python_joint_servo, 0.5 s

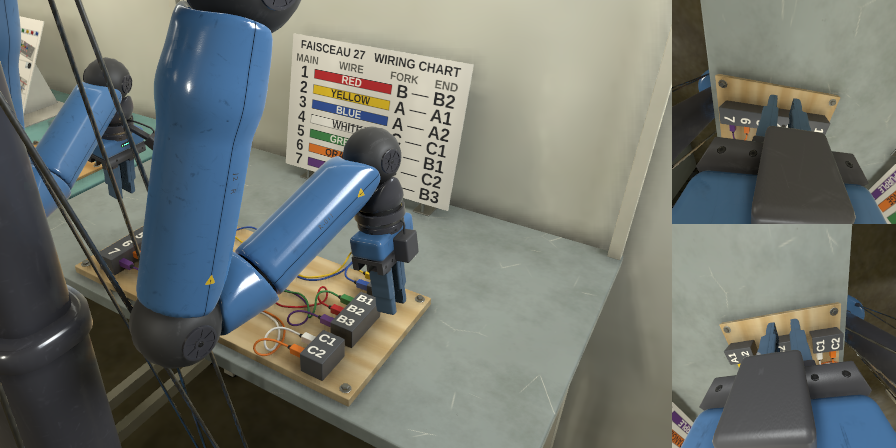R joints 14 -26 140 -10 -112 72, 254 -297 968, 0 -17 -99, -100 0 0, 20. L joints 16 -22 138 -8 -113 71, 275 301 967, 2 14 -99, 100 0 2, 20. Torso joints 768. Base. Camera -378 -611 1534, 71 46 -53, 54 -84 0
right.servo_j([0.242, -0.451, 2.451, -0.181, -1.951, 1.258])
right.gripper.move(0.020)
left.servo_j([0.281, -0.387, 2.414, -0.138, -1.968, 1.236])
left.gripper.move(0.020)
torso.move(0.768)
base.move(0.000, 0.000, 0.000)

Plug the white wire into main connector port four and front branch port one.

finish()
